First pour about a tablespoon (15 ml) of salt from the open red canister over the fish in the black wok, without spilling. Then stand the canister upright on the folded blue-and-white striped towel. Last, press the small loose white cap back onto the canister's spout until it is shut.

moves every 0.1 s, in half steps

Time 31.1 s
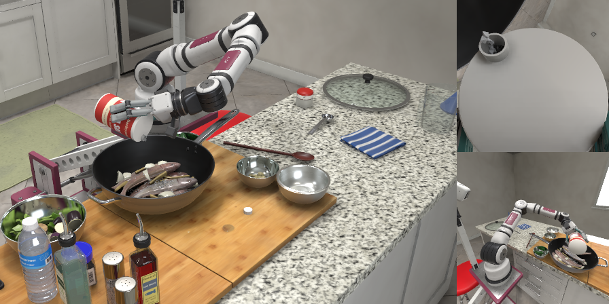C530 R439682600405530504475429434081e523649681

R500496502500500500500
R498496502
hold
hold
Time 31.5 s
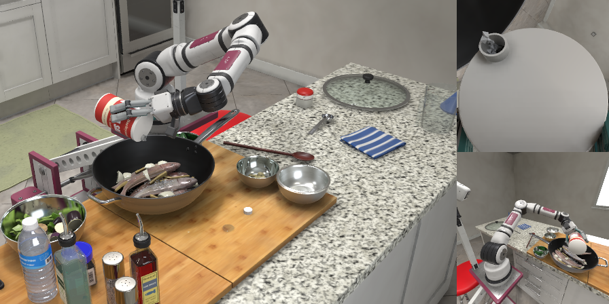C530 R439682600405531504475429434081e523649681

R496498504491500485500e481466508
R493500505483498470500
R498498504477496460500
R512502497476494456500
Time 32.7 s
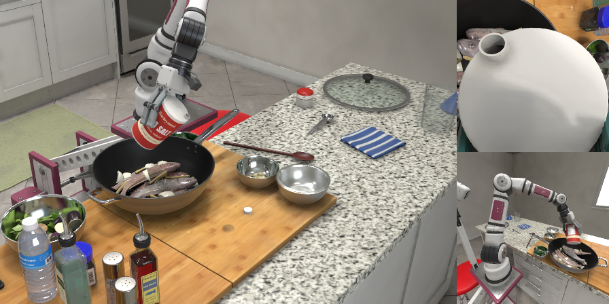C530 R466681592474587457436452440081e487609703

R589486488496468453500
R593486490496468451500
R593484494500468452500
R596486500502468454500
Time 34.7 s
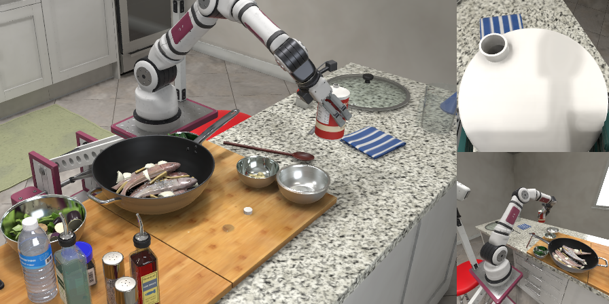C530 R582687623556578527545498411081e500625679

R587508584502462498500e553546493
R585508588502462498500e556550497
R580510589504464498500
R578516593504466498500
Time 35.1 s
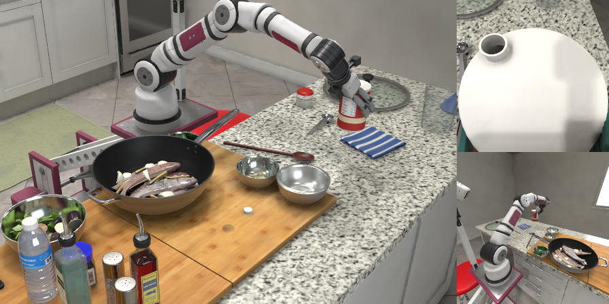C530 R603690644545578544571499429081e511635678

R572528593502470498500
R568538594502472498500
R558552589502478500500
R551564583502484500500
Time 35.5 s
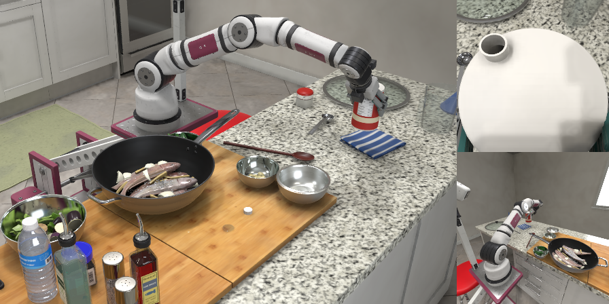C530 R618701664535577553583500444081e523648681

R542568572500492498500
R531568557500496498500
R522556544
R513540529
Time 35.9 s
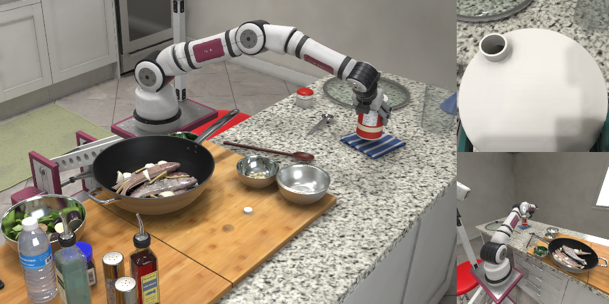C530 R624714675534577555585500447081e529654685

R505518516
R500504504
hold
hold
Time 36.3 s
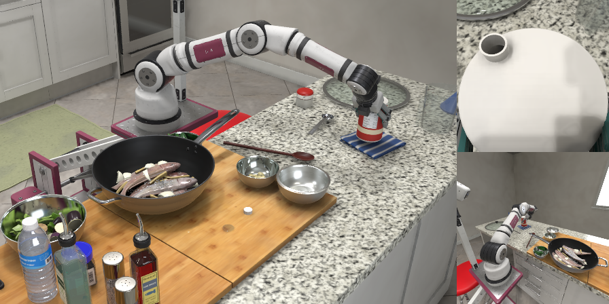C530 R625717677534577554585500447081e529655686

hold
hold
R496494498
hold
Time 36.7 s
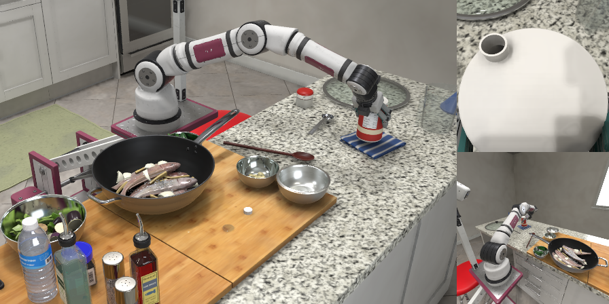C530 R625717677534577554585500447081e529655686

hold
R498494500
hold
hold
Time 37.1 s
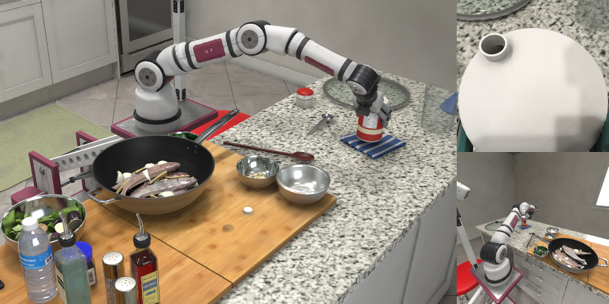C530 R625717676534577554585500447081e529655686

R498500500
R498504502
R498506502
R496506500
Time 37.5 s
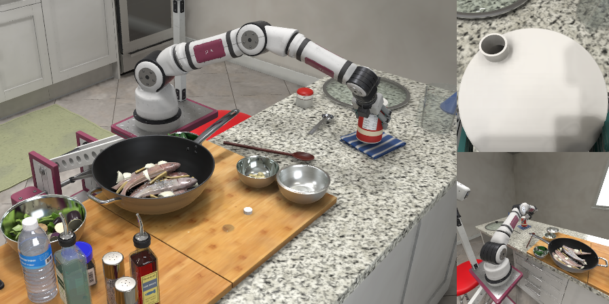C530 R625718677534577554585500447081e529655686

R496506500
R498506500
R498506500
R498496500
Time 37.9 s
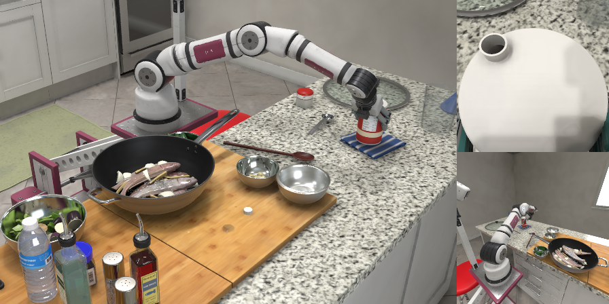C530 R625720676534577554585500447081e530656686

hold
hold
hold
hold
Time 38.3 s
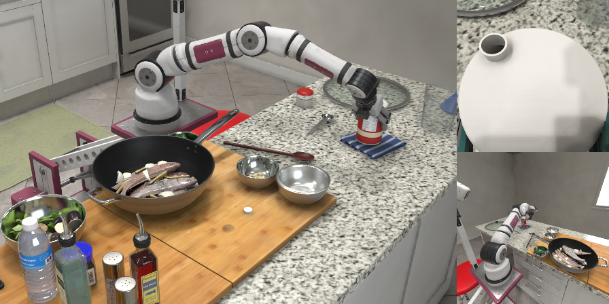C530 R625720676534577554585500447081e530656686

hold
R498496502500500500539
hold
hold
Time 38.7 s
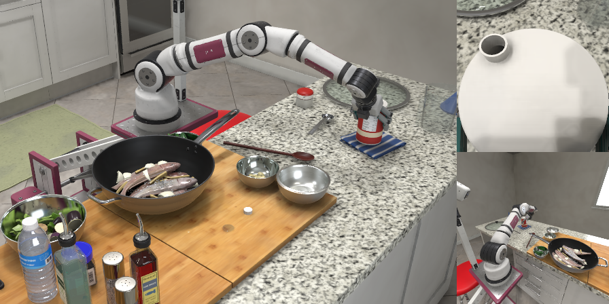C530 R625720677534577554585500447102e530655686

hold
hold
hold
hold
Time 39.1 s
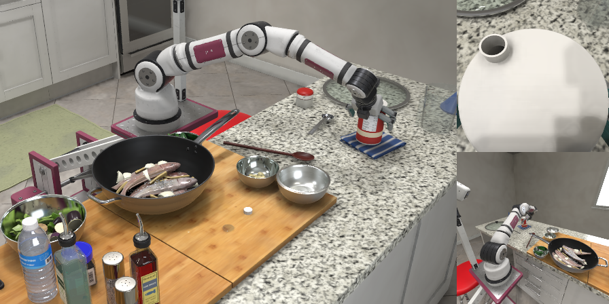C530 R625720677534577554585500447120e530656686

hold
R495462493
R489426483
R483400470498502500500
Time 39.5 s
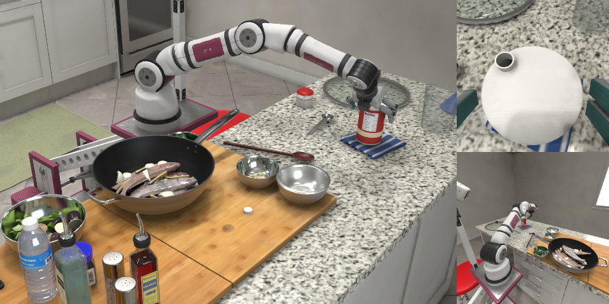C530 R624710674534577554585500447120e528653685

R477396460498504502500
R469400441498508502500
R461420418496514504460
R452448403493518505460
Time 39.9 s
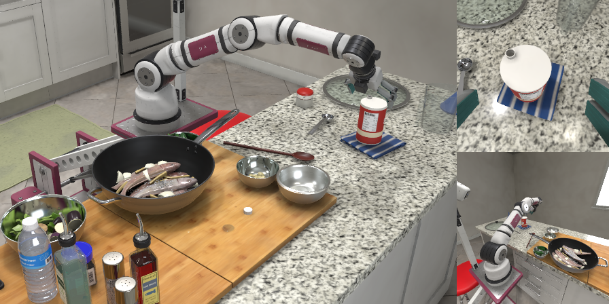C530 R618693662536579550581500441120e523649680

R447474397491522507460
R441494392489524509460
R435502392489524509461
R433508396491526511500
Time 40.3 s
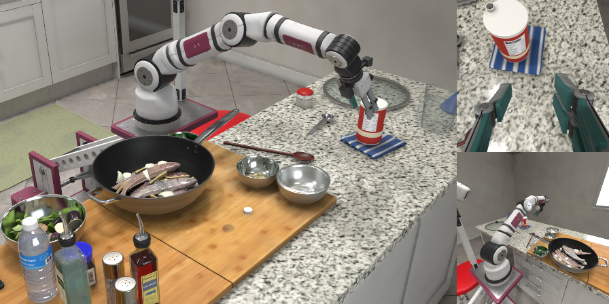C530 R604691636539585536568500427046e517645674

R429508397491526511500
R426506403491524511500e475488484
R420506405491524511500e477488484
R420506409491526511500e479488482
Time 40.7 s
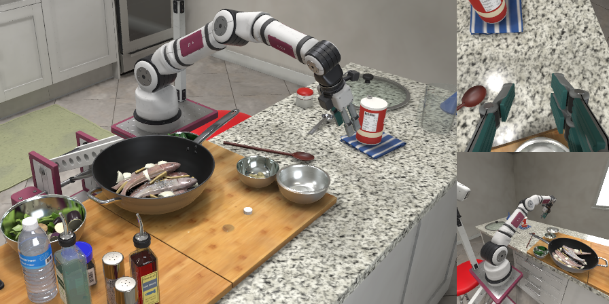C530 R588693615537590524553500415045e511642670

R416506410493526511500e477492482
R411508414493526511500
R409510420493524513500
R404510423495526514500
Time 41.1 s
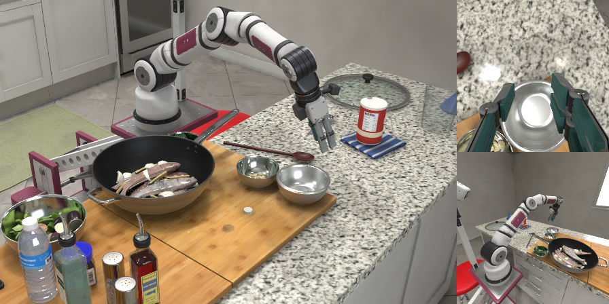C530 R568695597533594512535500407045e506640666

R402514425495526514500
R402518431495526514500
R401526435497524514500
R401538441497524514500
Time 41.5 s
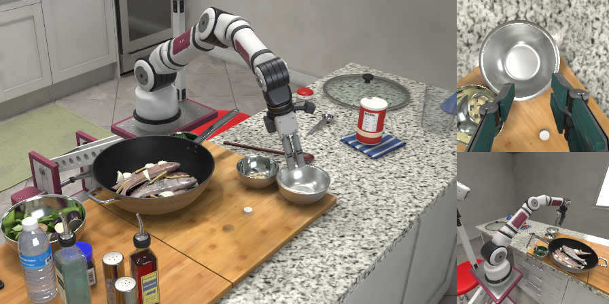C530 R550700583526596505519500402045e500639661

R400548445497524514500
R406552454499522512500
R411554460499520512500
R428548470499516510500
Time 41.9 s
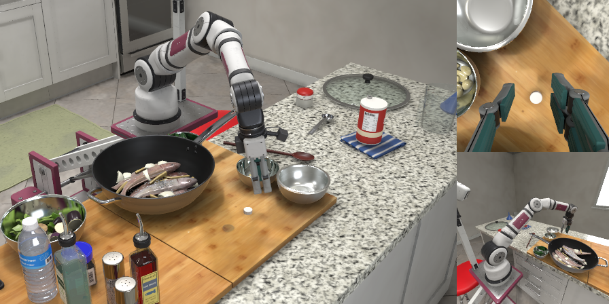C530 R527713572517599501501501400045e497641657

R448534479499512508500
R471518489499508506500
hold
R498496502498500500500
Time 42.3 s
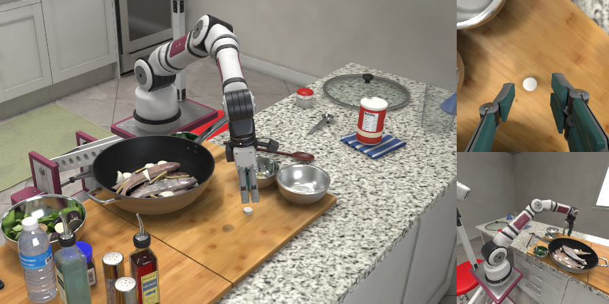C530 R522717569514599500496500400045e497643655

hold
hold
hold
hold
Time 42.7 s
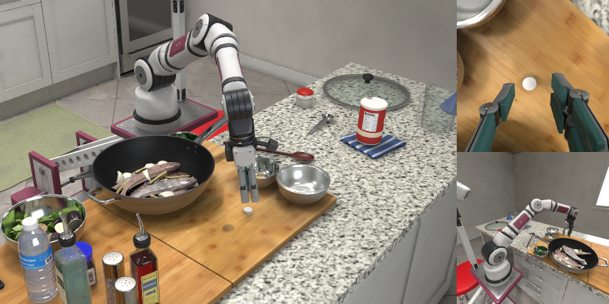C530 R522717569514599499496500400045e497642655

R502498504
hold
R502496504
hold
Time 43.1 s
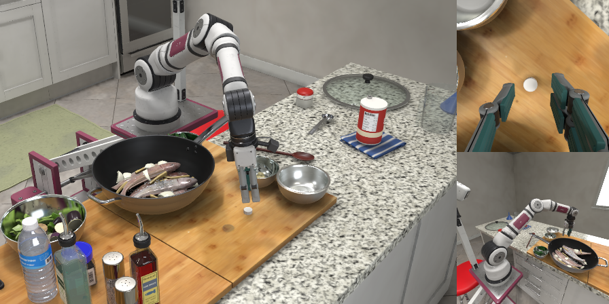C530 R522717570514599499496500400045e497642655

hold
hold
R493518505
R489540507
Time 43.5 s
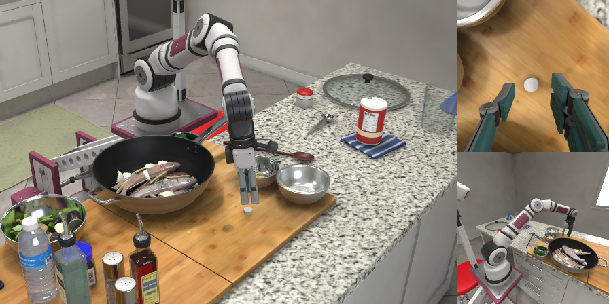C530 R522719570514599499496500400045e497642655

R489548507
R492544505e514514499
R496534504e510514495
R500524502e506510497
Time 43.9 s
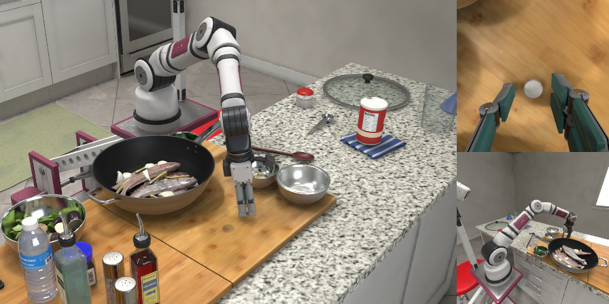C530 R521730571514599499496500400045e499645655

R498510502
hold
hold
hold
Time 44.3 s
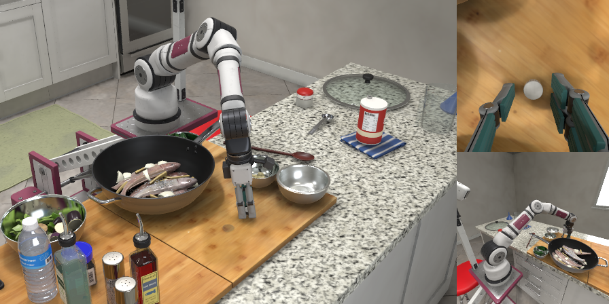C530 R521731571514599499496500400045e499645655

R498502502
R498506502
R500496502
hold
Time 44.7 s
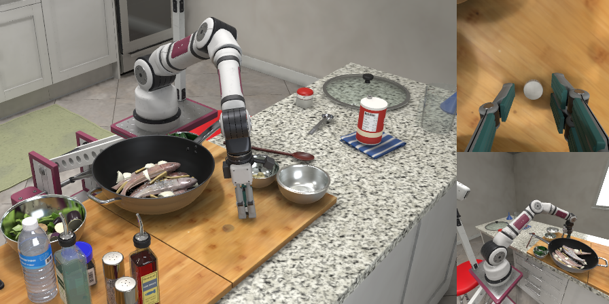C530 R521730571514599499496499400045e499645655

hold
hold
hold
hold
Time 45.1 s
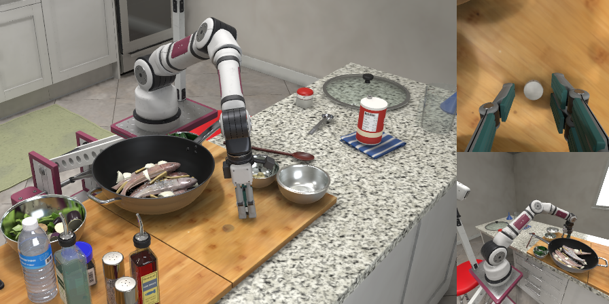C530 R521731571514599499496500400045e499645655

R498494502
R498494502500500500460
R498494502500500500460
R500494502500500500461
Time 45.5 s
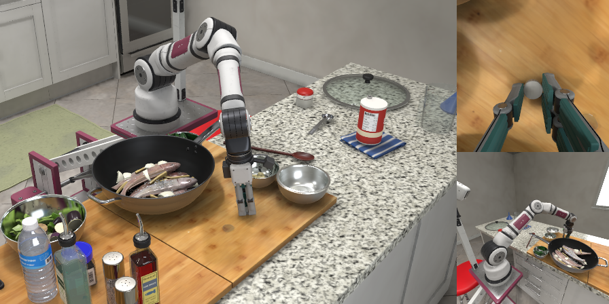C530 R521730571514599499496500400023e499645655

hold
hold
hold
R508462505
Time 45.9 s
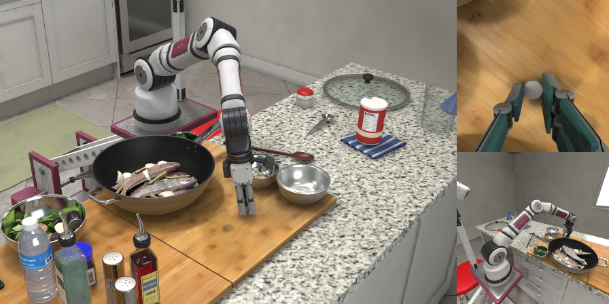C530 R521730571514599500496500400023e499645655

R519426510500498500500
R536400519
R554396529500496500500
R571406540500494500500
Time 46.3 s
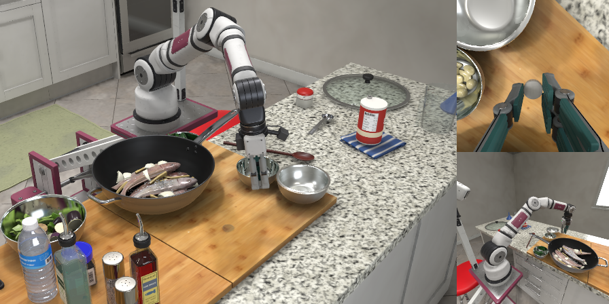C530 R528712575514599499498499400023e499639660

R584424552502492500500
R595446563502492500500
R598464569500492500500
R602474577500492500500
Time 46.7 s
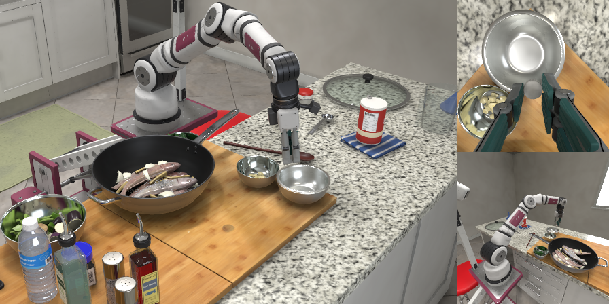C530 R549700587514599500504500400023e505638667

R597480581500492500500
R595480585500490498500
R589480586502490498500
R586478592502492498500e534504547
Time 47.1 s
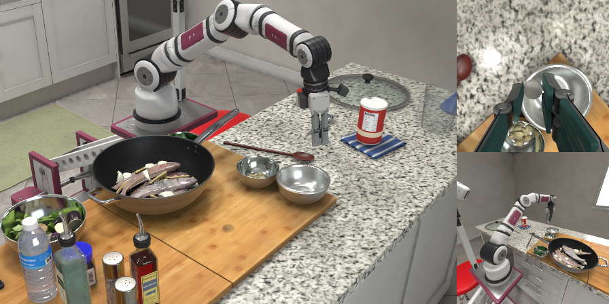C530 R570696605514599501511500401023e512637676

R582480596500492500500
R580480599500492500500
R575480601500492500500
R569482602500490500500
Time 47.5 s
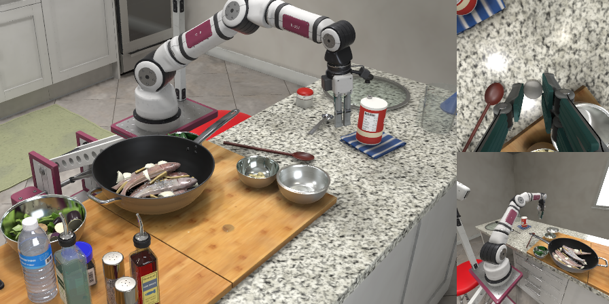C530 R590692629513599502517500402023e518638687

R567484606500490498500
R565488608502492498500
R561490610502492500500
R558494612500492500500
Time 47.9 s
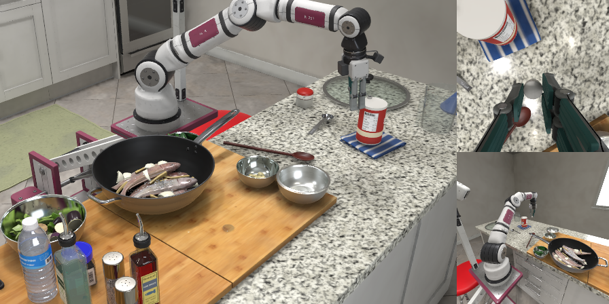C530 R604690652513599503524500403023e523639697

R554496613500492500500
R547498610500492500500
R539500602502492498500
R529496583502494498500
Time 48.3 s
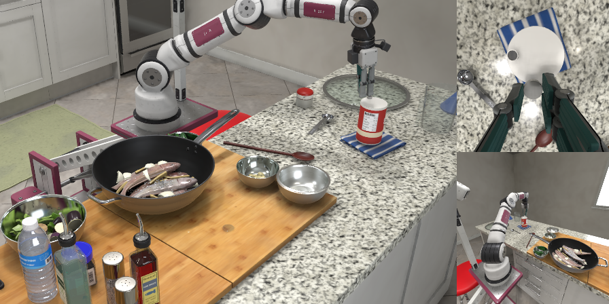C530 R614691673513599504529500404023e527641708

R519496558500496500500
R509496531
R501498510
hold
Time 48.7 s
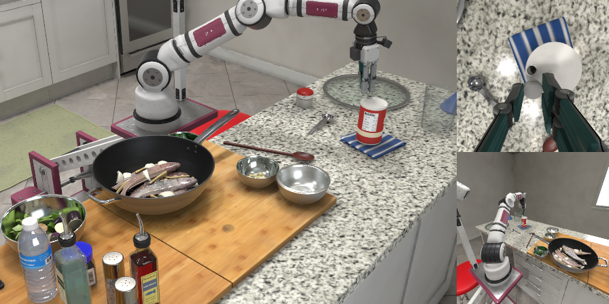C530 R617691681513599504530500405023e528642711

hold
hold
hold
R496494498
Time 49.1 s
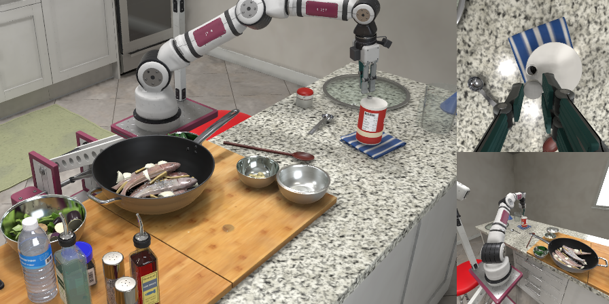C530 R617691681513599504530500405023e528642711

R494494495
hold
hold
R498498500
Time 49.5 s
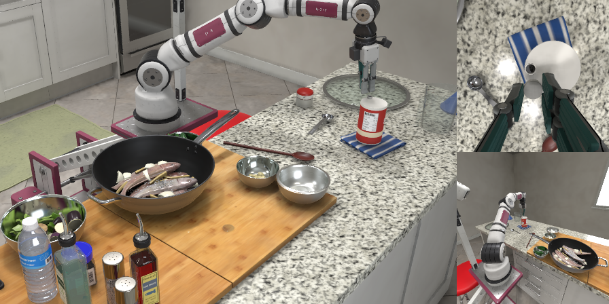C530 R617691680513599504530500405023e528642711

R507504507
R517512512
R519514512
R513512507
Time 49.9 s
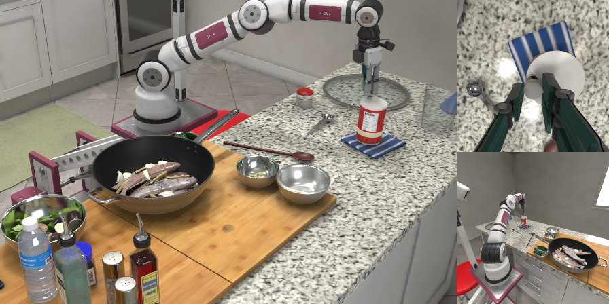C530 R620693682513599504530500405023e531646710

R506510505
R500508502
R498506500
R498504500
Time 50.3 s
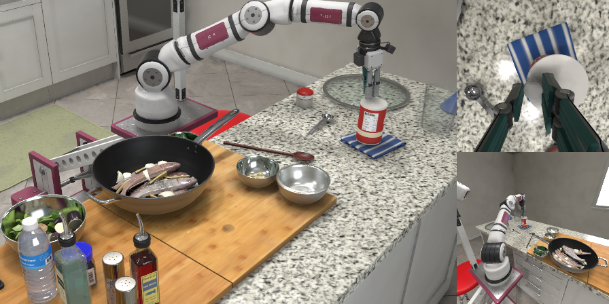C530 R621696682513599504530500405023e531647710

R498506500
R498508500
hold
hold
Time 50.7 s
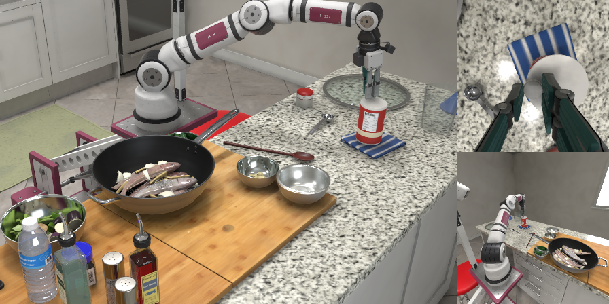C530 R621696682514599504531500405023e531647710

R498500500
R498494500
R498492502
R498492504
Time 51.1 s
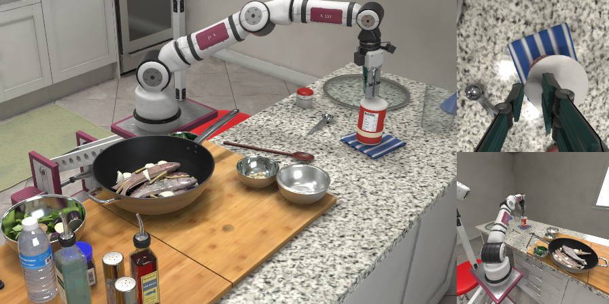C530 R621696683513599504530500405023e531647710

R498496504
R498500502
R498502500
R496504500
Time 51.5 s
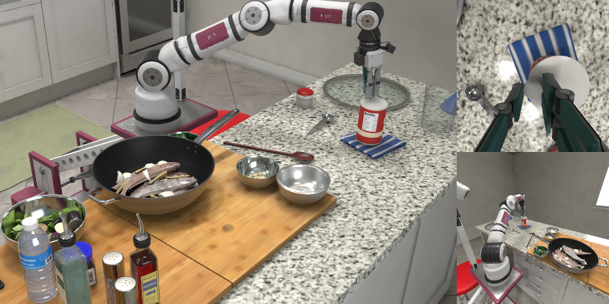C530 R621696683513599504530500405023e531647710

hold
hold
hold
R498498500
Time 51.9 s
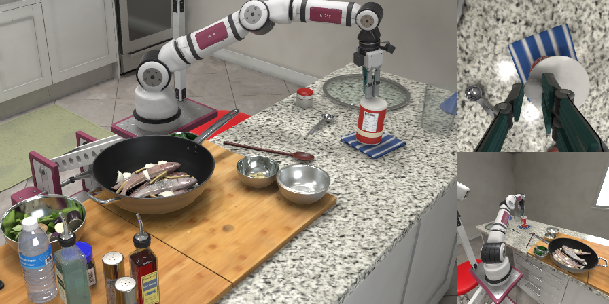C530 R621696683514599504531500405023e531647711

R498492500
R496492500
hold
R496496500
